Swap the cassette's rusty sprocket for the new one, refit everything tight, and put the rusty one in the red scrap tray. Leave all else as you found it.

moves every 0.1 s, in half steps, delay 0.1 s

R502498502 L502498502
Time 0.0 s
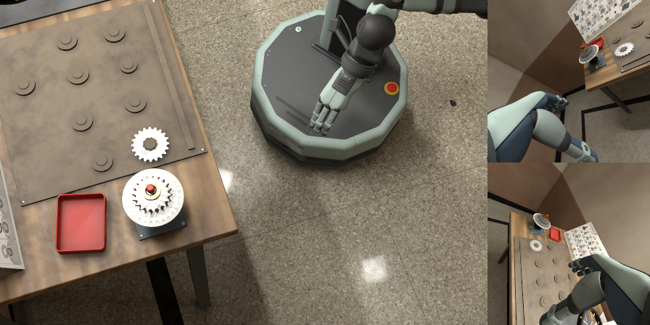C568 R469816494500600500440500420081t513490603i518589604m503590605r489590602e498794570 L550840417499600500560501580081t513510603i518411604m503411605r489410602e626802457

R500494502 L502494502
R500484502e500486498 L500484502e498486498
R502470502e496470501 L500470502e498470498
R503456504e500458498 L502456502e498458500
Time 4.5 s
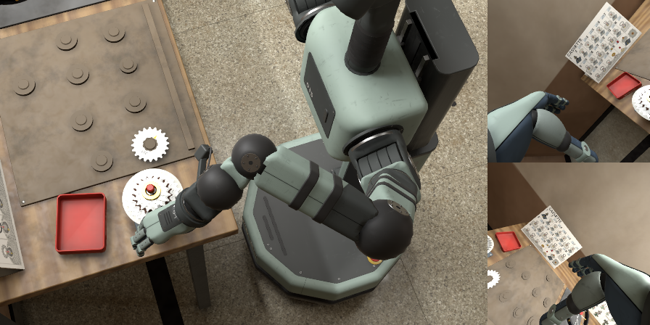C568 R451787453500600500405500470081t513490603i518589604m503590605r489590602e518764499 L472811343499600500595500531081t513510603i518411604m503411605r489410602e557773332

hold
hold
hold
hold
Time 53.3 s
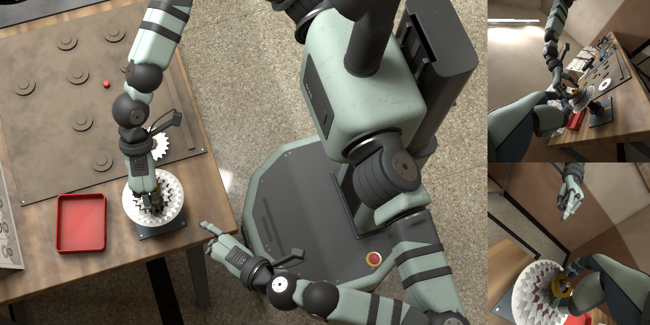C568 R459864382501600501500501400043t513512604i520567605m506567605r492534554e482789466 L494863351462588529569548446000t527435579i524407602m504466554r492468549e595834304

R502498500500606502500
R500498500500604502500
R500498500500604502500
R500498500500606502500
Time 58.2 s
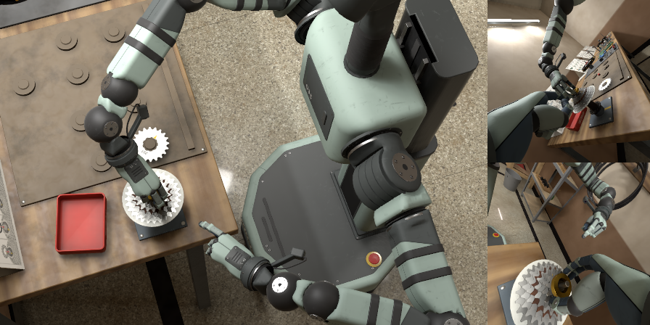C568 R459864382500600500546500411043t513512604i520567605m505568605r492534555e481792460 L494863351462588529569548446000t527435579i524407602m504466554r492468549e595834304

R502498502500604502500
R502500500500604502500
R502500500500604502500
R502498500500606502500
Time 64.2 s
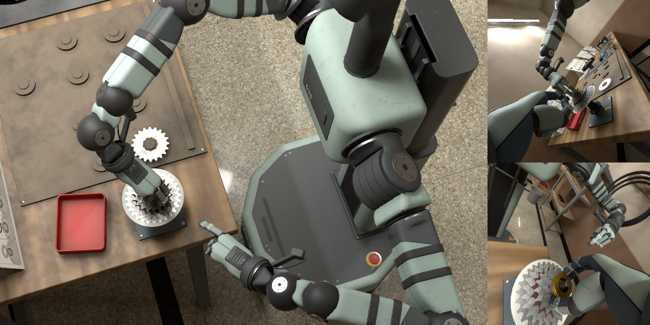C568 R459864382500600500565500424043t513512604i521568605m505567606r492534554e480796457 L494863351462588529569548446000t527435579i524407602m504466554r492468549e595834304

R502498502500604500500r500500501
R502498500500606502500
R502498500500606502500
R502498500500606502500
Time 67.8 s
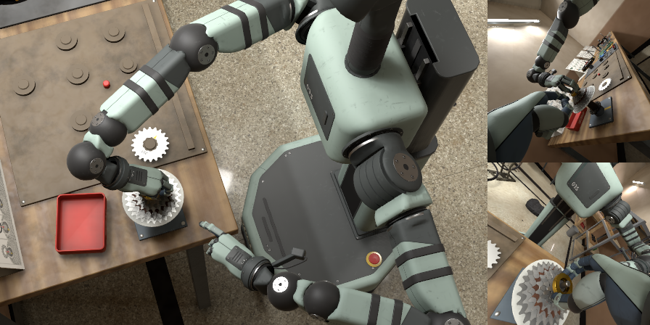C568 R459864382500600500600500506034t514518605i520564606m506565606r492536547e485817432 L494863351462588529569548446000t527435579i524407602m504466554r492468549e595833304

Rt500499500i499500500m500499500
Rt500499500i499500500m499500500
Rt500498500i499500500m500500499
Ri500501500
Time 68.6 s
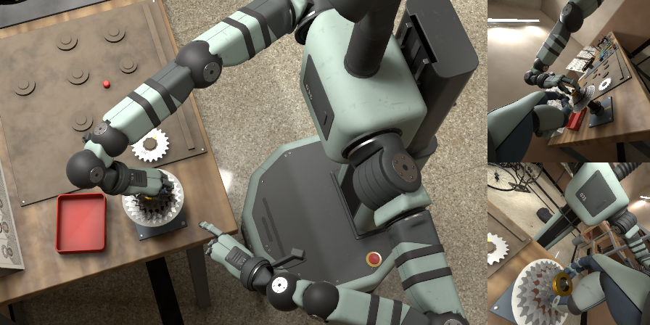C568 R458864381500600500599500511044t514512605i520569606m506569606r492536547e486820430 L494863351462588529569548446000t527435579i524407602m504466554r492468549e595834304

R503498506500508502500t499499500i500499500r500499504
R503498506500536502500m500498500r500500505
R505498505500562500500i500499500r500499505
R505496507500578500500r500499504
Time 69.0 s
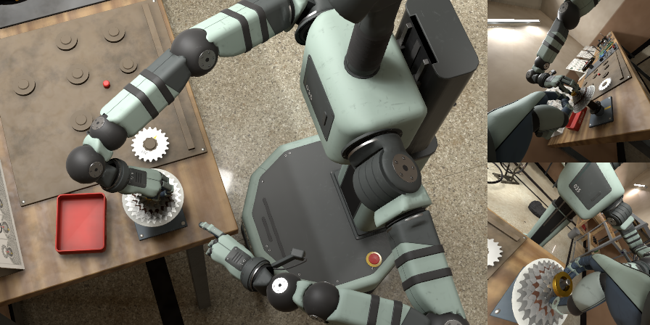C568 R458864381500600500599500486044t513511605i520568606m505567606r492535552e482810438 L494863351462588529569548446000t527435579i524407602m504466554r492468549e595834304

R505496505500592500500r500499503
R505496503498602500500
R504496501498604500500r500500501e498442585
R504498501500604500500r500500501
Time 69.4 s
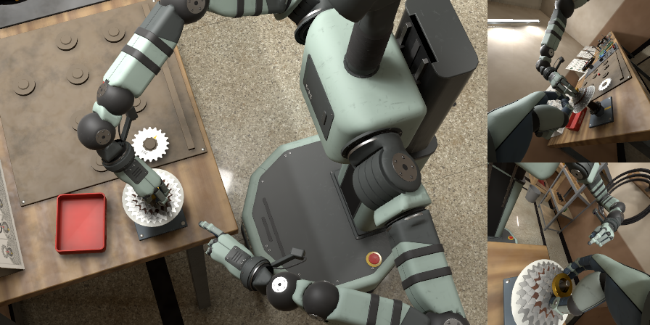C568 R459864382500600500563500422043t513511605i520567605m506567606r492534555e480795457 L494863351462588529569548446000t527435579i524407602m504466554r492468549e595834304

R504498499500606500500
R502498500500606500500
R500500502500606502500e518468521
R502500502500604502500
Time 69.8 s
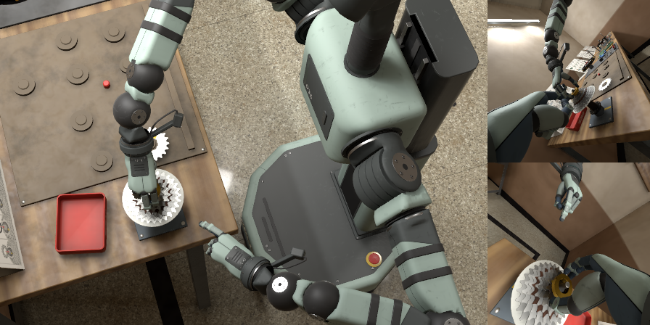C568 R459864382501600501488501401043t513511605i520567605m506567606r492534555e484786466 L494863351462588529569548446000t527435579i524407602m504466554r492468549e595834304

R502498500500604502500
R500498500500606502500
R502498500500606502500
R502498498500606500500
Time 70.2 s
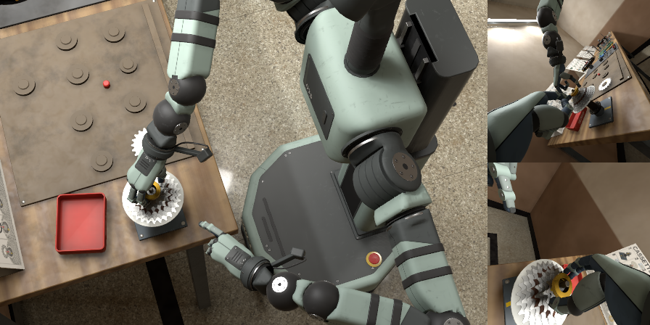C568 R459864382500600501421501439043t513511605i520567605m506567606r492534555e493780455 L494863351462588529569548446000t527435579i524407602m504466554r492468549e595834304

R500500498500608500500e542520396
R500502500500590502500t500503500i500497500m500497500
R502502502500550502500t500505500i500495500m500494500
R503500504500516500500
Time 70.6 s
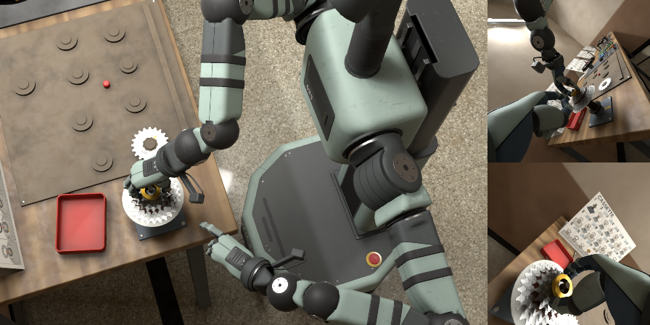C568 R459864381500600500400500496039t513513605i520565605m506565606r492534555e500783438 L494863351462588529569548446000t527435579i524407602m504466554r492468549e595833304

Rt500505500i500495500m500494500
Rt500499500i500495500m500499499
Rt500504499i500498500m499497499
Rt500510498i499497499m499494498r500500498
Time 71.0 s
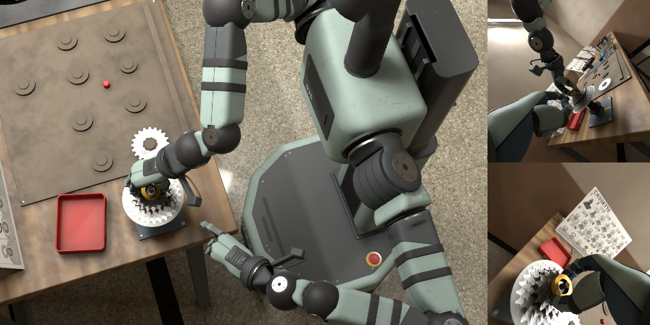C568 R459864381500600500400500497036t513514605i520562606m506563606r492534555e500784438 L494863351462588529569548446000t527435579i524407602m504466554r492468549e595833304

Rt500516497i499495499m499492498
R503498504500482500500t499510498i499496499m500494498r500500497
R501500504500442500500
R501500506500408500500t499508499r500500498
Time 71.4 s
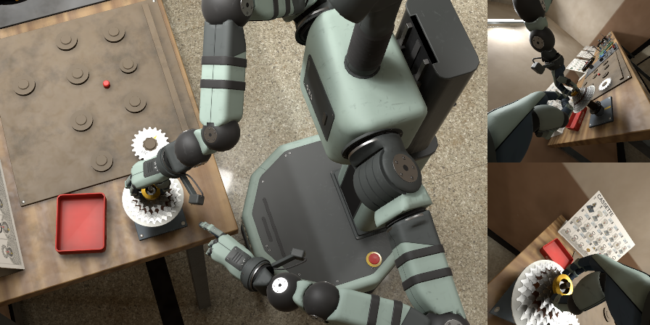C568 R459864381500600501403500477034t513516604i519562605m505563605r492534553e498782443 L494863351462588529569548446000t527435579i524407602m504466554r492468549e595834304

R501498506498396498500t500511498i500495499r500500498e445500600
R501500506498396498500t500512498m500493498r500500498
R501500504498394500500t500513498i500494499m500492498r500500498
R501500504500394500500r500500498
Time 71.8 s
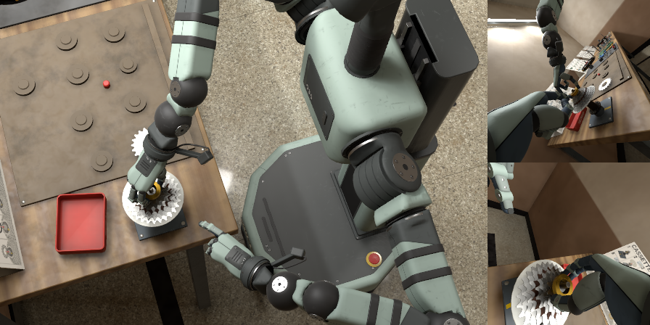C568 R460864381500600500448500415034t513516604i520562605m505563605r492534550e487783463 L494863351462588529569548446000t527435579i524407602m504466554r492468549e595834304

R499498504500392498500r500501498
R499498504498392498500i499494499r500501498
R499500504498394498500
R499500504498394500500
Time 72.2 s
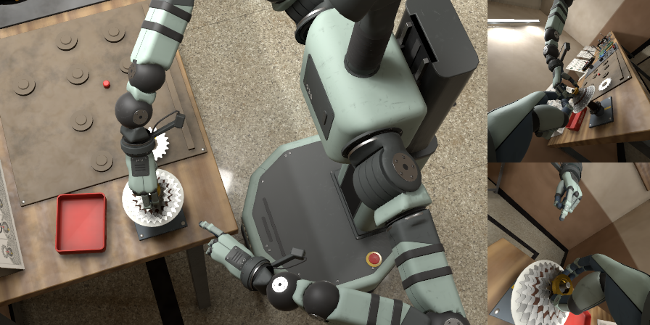C568 R459864382500600500516500401034t513516604i520562605m505563605r492535548e482789466 L494863351462588529569548446000t527435579i524407602m504466554r492468549e595834304

R496500503500394500500r500501499
R496500503500394500500
R498500502500394500500
R498500502500400500500
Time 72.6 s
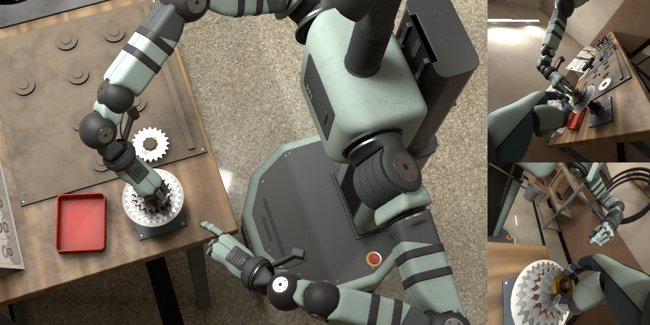C568 R459864382500600500587500451034t513516604i520562605m505563605r492536547e480802448 L494863351462588529569548446000t527435579i524407602m504466554r492468549e595834304

R498500502500412500500e518578412
R498500502500424500500
R500500502500442500500e531572426
R500500502502468500500
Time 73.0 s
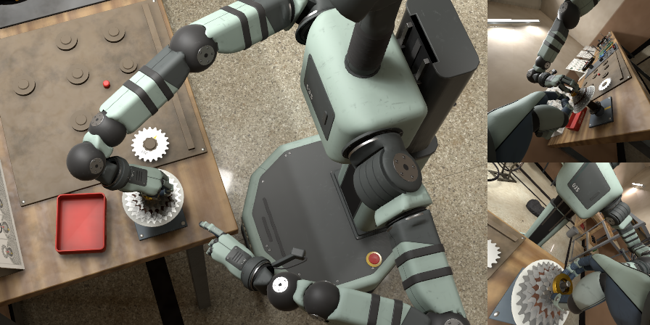C568 R459864382500600499600500507034t513517604i520563605m505564605r492536547e485817432 L494863351462588529569548446000t527435579i524407602m504466554r492468549e595834304

R502498502
hold
hold
hold
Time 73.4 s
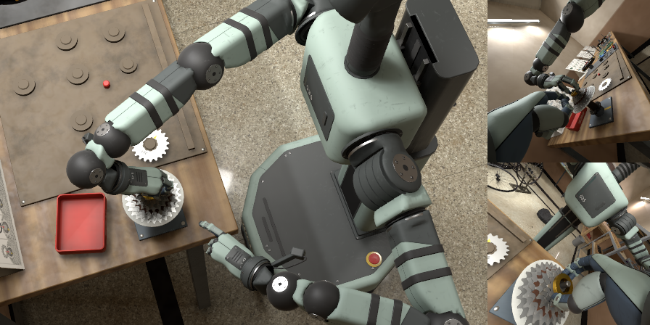C568 R458864382501600500599499512034t513517604i520563605m505564605r492536547e486821429 L494863351462588529569548446000t527435579i524407602m504466554r492468549e595834304

R502498502
hold
hold
R502494502
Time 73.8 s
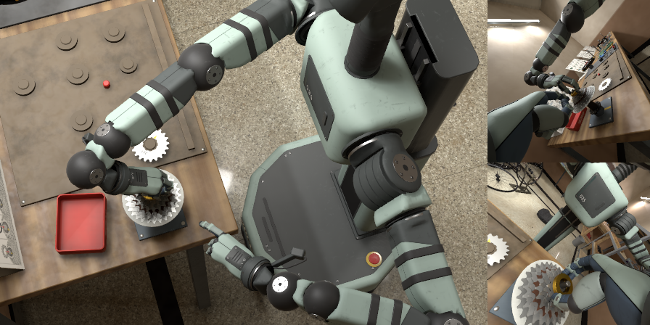C568 R458864382501600500599499512034t513517604i520563605m505564605r492536547e487821429 L494863351462588529569548446000t527435579i524407602m504466554r492468549e595834304

R502492502
hold
hold
Rt499510498i499494499m500492498
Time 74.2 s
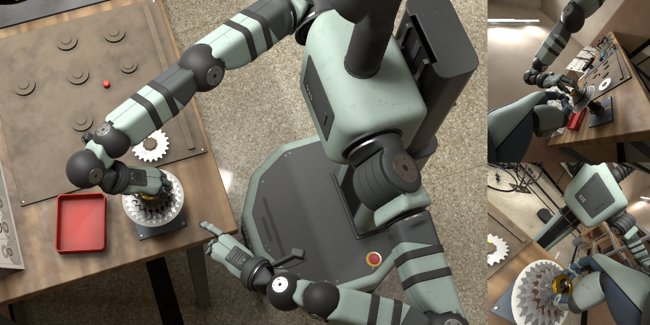C568 R458864381500600500599499512034t513517604i520562605m505564605r492536547e487821428 L494863351462588529569548446000t527435579i524407602m504466554r492468549e595834304

Rt499508498m500493498
R505496505t499510498i499493499m500492498
R505488505t500512498m500491498
R505482505t500511498i499495499m500493498
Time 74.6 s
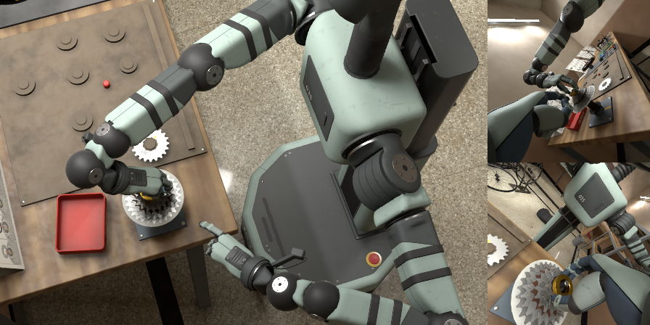C568 R458862382500600500599500511034t512516604i520561605m506563605r492536547e487820429 L494863351462588529569548446000t527435579i524407602m504466554r492468549e595834304

R505486505t501509498i499497499m500495499
R505494505
hold
hold
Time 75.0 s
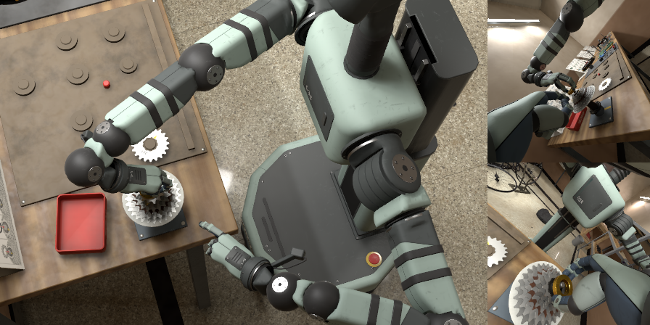C568 R458861381500600500599500511034t512515604i519562605m506563605r492536547e487820428 L494863351462588529569548446000t527435579i524407602m504466554r492468549e595834304

hold
hold
R505490505498518500500
R505480505500538500500
R504472510500554500500
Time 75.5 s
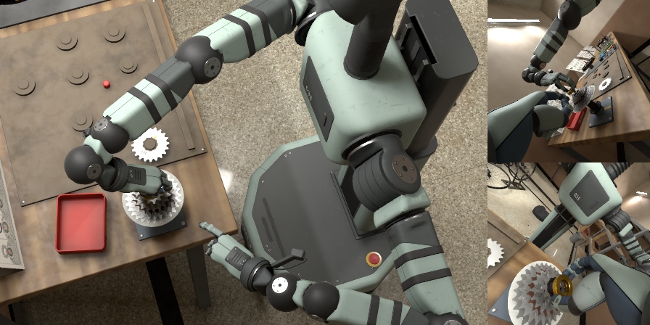C568 R458859381500600500600500497034t512515604i519562605m506563605r492536547e485813434 L494863351462588529569548446000t527435579i524407602m504466554r492468549e595834304

R500472514500562500500
R490474536500562502500
R479482560500556502500t501510499i500497500m500493498
R471490584498548500500t501511499i500497500m500492498
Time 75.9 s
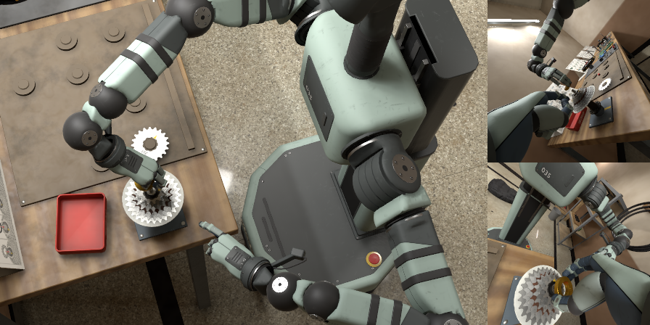C568 R457855387500600501591501458032t513517604i519560604m506563606r492536547e482800446 L494863351462588529569548446000t527435579i524407602m504466554r492468549e595834304

R463496599498544500500t500506499i500499500m500494498
R460498604500544500500
R462498601500542500500t500507499m499493498
R464498601500540500500t500509499i500499500
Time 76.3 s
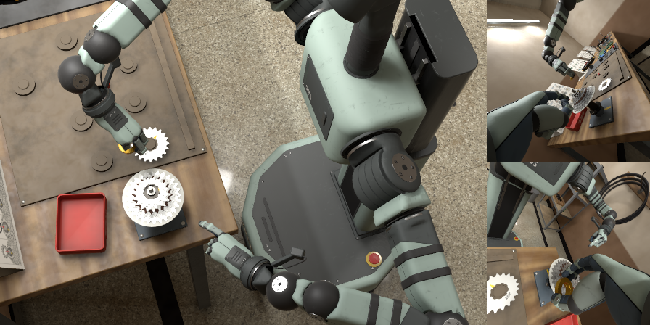C568 R447854410500600500568500427031t513517604i519559604m506563605r492536547e481791475 L494863351462588529569548446000t527435579i524407602m504466554r492468549e595835304

R462498603500542500500t500508499
R462498601500542500500t500507499m500494499
R462500601500542500500t500506499
R462506601500544500500
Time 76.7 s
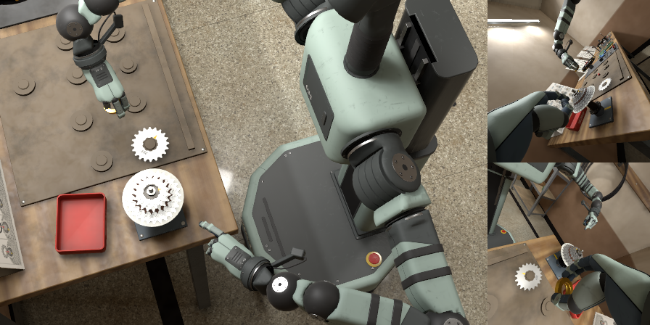C568 R439854432500600500541500409031t513517604i519558605m505563606r492536547e484789494 L494863351462588529569548446000t527435579i524407602m504466554r492468549e595835304

R461512599502544500500t499508499i500498500m500492499e511512567
R463524597502542500500e510518563
R464538593500540500500
R467550586500540500500m500492498
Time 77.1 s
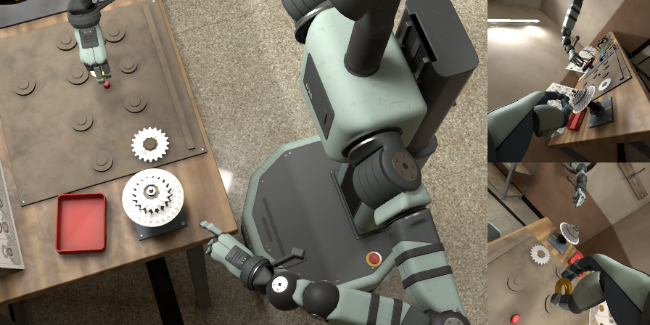C568 R430860454501600500510500400031t513517605i519558605m505563606r492536547e487793508 L494863351462588529569548446000t527435579i524407602m504466554r492468549e595834304

R468558580500538502500
R472568576500536502500
R473572573500534500500
R474568567500534500500
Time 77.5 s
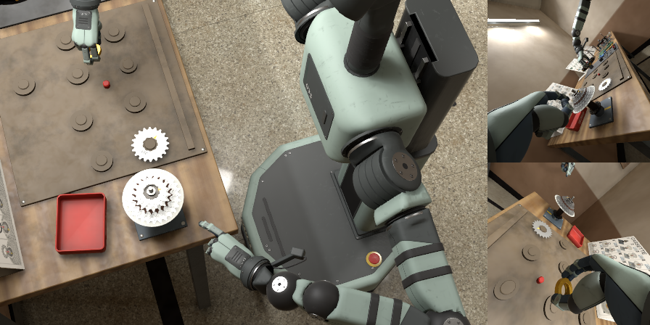C568 R423874471500600500482500402031t513517605i519558605m505563606r492536547e488801517 L494863351462588529569548446000t527435579i524407602m504466554r492468549e595834304

R477566558500530502500
R486556541500520502500
R494548523502512500500
R497542509
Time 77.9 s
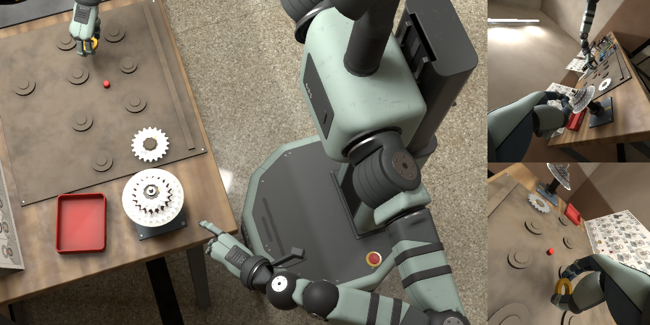C568 R420888480501600500465500406031t513517605i519558605m505563606r492536547e487808521 L494863351462588529569548446000t527435579i524407602m504466554r492468549e595834304

R500538502
R502522502
R502506502
hold
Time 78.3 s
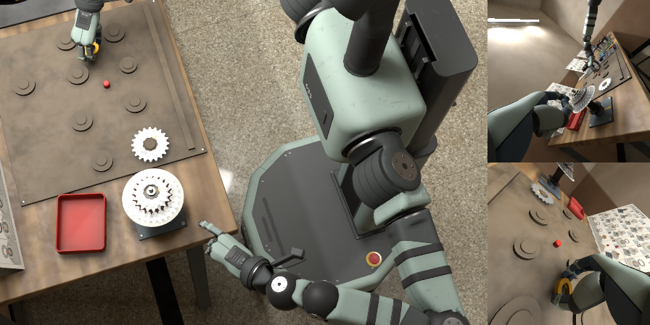C568 R419893481500600500465500406031t513517605i519558605m505563606r492536547e486811520 L494863351462588529569548446000t527435579i524407602m504466554r492468549e595834304

hold
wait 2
R502498498
hold
hold
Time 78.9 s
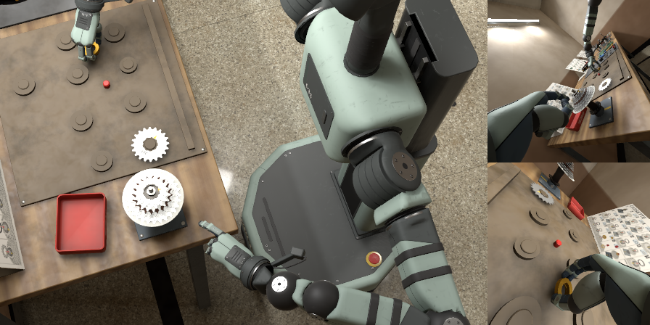C568 R419893480500600500465500406031t513517605i519558605m505563606r492536547e486811520 L494863351462588529569548446000t527435579i524407602m504466554r492468549e595834304

R504498499t501509499
hold
hold
R502500502
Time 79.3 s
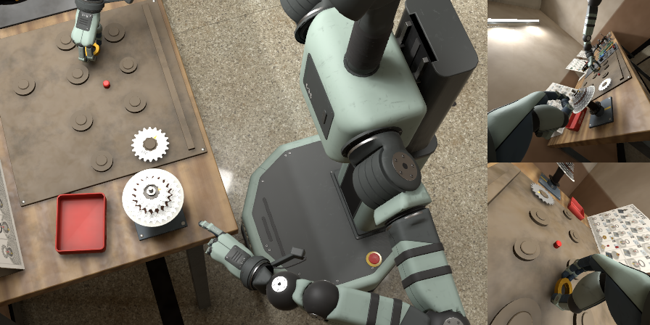C568 R420893480500600500465500406030t514517605i519558605m505563606r492536547e486811520 L494863351462588529569548446000t527435579i524407602m504466554r492468549e595834304

R502504502
R502506500
R500506500
hold
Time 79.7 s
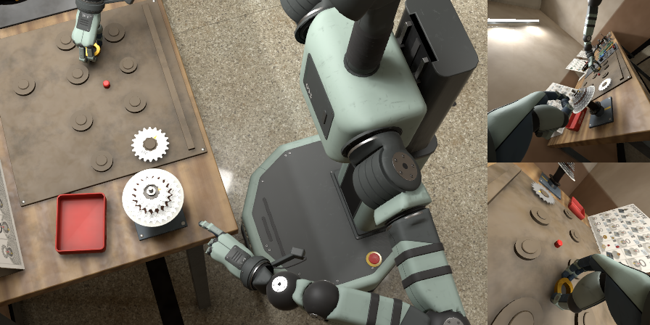C568 R420894480500600500465500406030t514517605i519558605m505562606r492536547e485812520 L494863351462588529569548446000t527435579i524407602m504466554r492468549e595834304

hold
Rt499509498m500493498
hold
Rt499507499m500495499
Rt500502500m500498500
Rt500499500i500501500m500501500
hold
R502500502t500499500i500502500m500501500
Rt500499500m500501500
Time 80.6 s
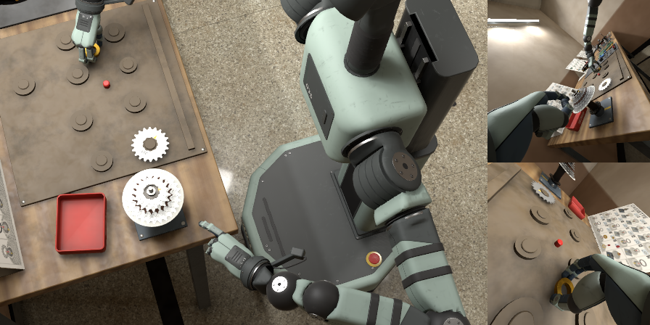C568 R419895480500600500465500406034t514515605i519559605m506564606r492536547e485812520 L494863351462588529569548446000t527435579i524407602m504466554r492468549e595834304

Rt500497500i500503500m500503500
Rt500494499i500507500m500506499r500499502
Rt499492499i500511500m500508499r500499504
Rt499494500m500505500r500499504
Ri500506500m500502500r500499505
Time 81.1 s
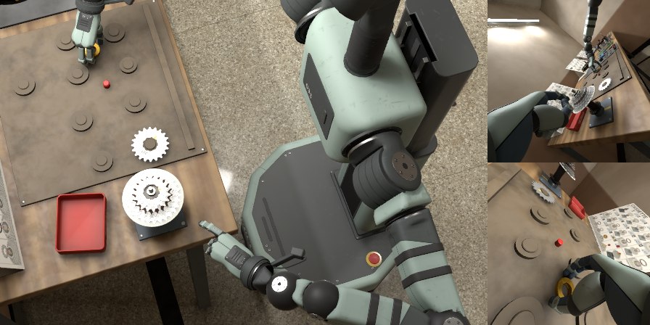C568 R419895480500600500465500406045t514510604i519565605m506569605r492535549e485812520 L494863351462588529569548446000t527435579i524407602m504466554r492468549e595834304

Rr500499504
Rr500499504
hold
hold
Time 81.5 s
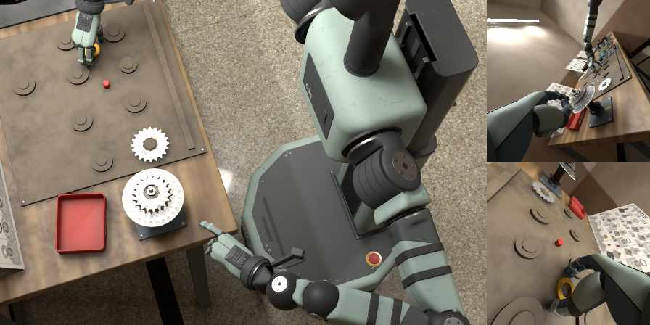C568 R419895480500600500465500406052t513507605i520571605m506572606r492534555e485812520 L494863351462588529569548446000t527435579i524407602m504466554r492468549e595834304

R502484500
R502472500
R502470500
R502474502
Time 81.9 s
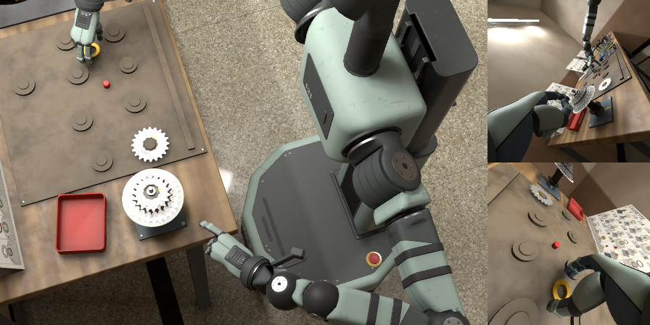C568 R419891480500600500465500406052t513507605i520571605m506572606r492534555e486810520 L494863351462588529569548446000t527435579i524407602m504466554r492468549e595834304

R502484502
hold
hold
hold
Rt500498500i500503501m499496499
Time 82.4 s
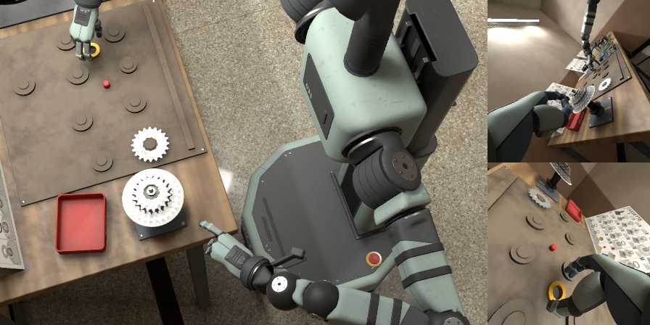C568 R419889480500600500465500406052t513507605i520571605m506571606r492534555e487809520 L494863351462588529569548446000t527435579i524407602m504466554r492468549e595834304

Rt500493500i498509501m499484491
Rt500487500i495514500m499468473
Rt500485498i495514498m500471466
Rt500489498i495509498m501483468
hold
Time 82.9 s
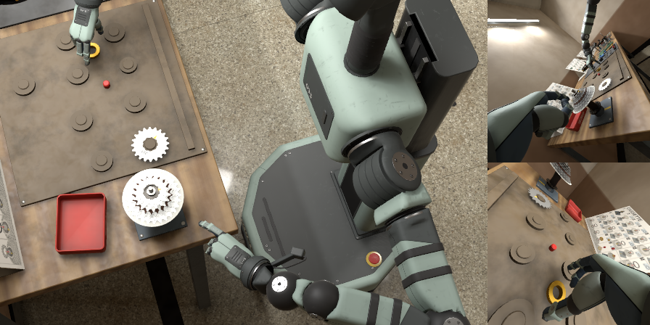C568 R419889480500600500465500406058t513493604i515587605m504539576r492534555e487809520 L494863351462588529569548446000t527435579i524407602m504466554r492468549e595834304

hold
Rm500499497
hold
Rm500500499
hold
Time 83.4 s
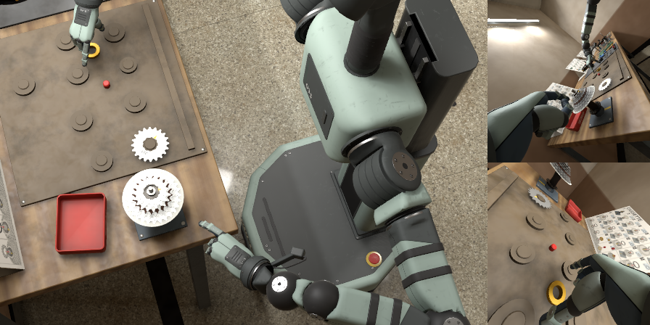C568 R419889480500600500465500406061t513489603i513589604m505536563r492534555e487809520 L494863351462588529569548446000t527435579i524407602m504466554r492468549e595834304

R504478499
R505454495t500504501i500495501
R512444476498504498500t500509501i500491501e513480504
R522450450497508496500t500511497i500489496e511482502
R531458426497510492500t500512491
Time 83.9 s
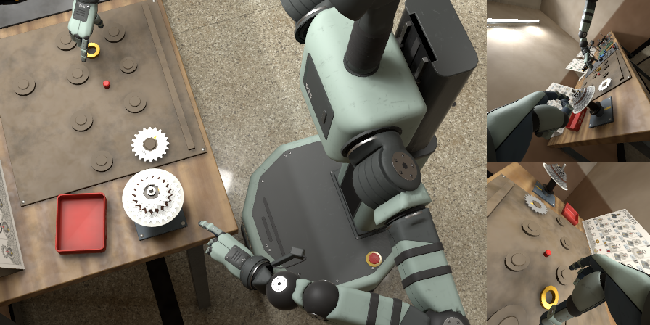C568 R421880476501600499463500407052t513495604i513582605m505537563r492534555e490804521 L494863351462588529569548446000t527435579i524407602m504466554r492468549e595834304

R536464411496510490500t500505494i500496494
R540468406494512491500t500503494i500497494
R540468406495512493500t500502499i500497499
R540468406495512493500t500501498i500500499
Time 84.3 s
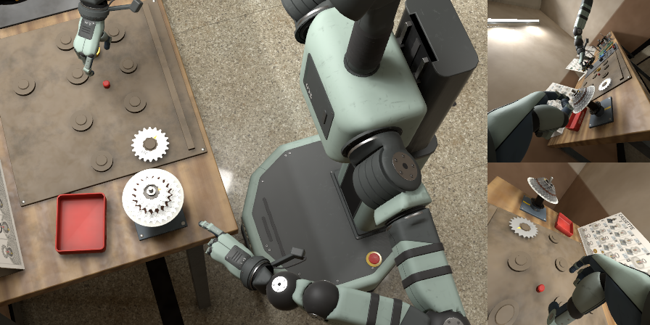C568 R428873459507600496457500410040t513504597i513575598m505537563r492534555e490801519 L494863351462588529569548446000t527435579i524407602m504466554r492468549e595834304

R540468406494512491500i500500499
R540468406494512491500
R540468406494512491500e486484462
R541468406494512491500e485486458
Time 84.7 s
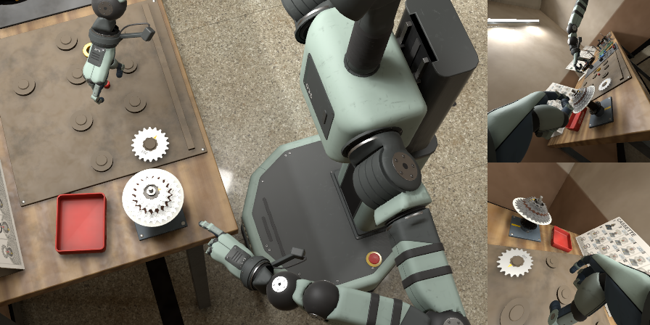C568 R437865436513599491447499415038t513505595i513574596m505537563r492534555e487795510 L494863351462588529569548446000t527435579i524407602m504466554r492468549e595834304

R541468406494512491500
R540474408495510493500
R540478406495508495500
R541484404497506496500
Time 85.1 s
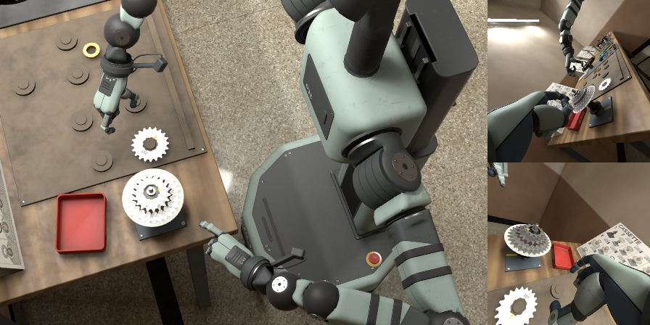C568 R446859414518597486440500420038t513505595i513574596m505537563r492534555e484790498 L494863351462588529569548446000t527435579i524407602m504466554r492468549e595834304

R543490402
R541494404
R540498408
R534498424e493502434
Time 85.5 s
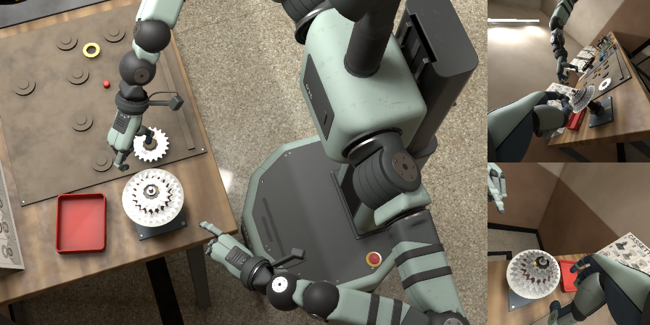C568 R455857392519597486439501421038t513505595i513574596m505537563r492534555e483787480 L494863351462588529569548446000t527435579i524407602m504466554r492468549e595834304

R527498443498500500500
R515500469
R507500491
R502498502
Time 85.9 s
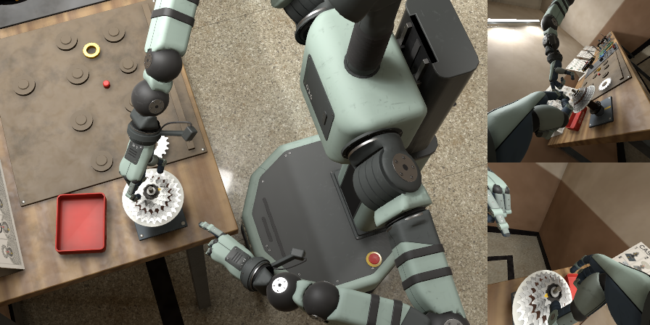C568 R459857381519597485439500421038t513505595i513574596m505537563r492534555e482787473 L494863351462588529569548446000t527435579i524407602m504466554r492468549e595834304

hold
hold
hold
hold
R499498506
